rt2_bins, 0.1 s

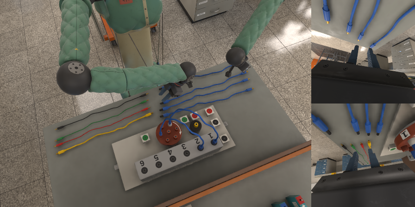R 602 -22 963, 1 -61 -79, 100 2 0, 31. L 585 469 945, -12 54 -83, -98 -22 0, 27. Base. Camera 1082 -182 1952, -42 10 -90, 35 93 -6

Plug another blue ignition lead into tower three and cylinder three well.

0 126 134 122 122 128 128 184 129 133 125 136 129 119 192 128 128 128
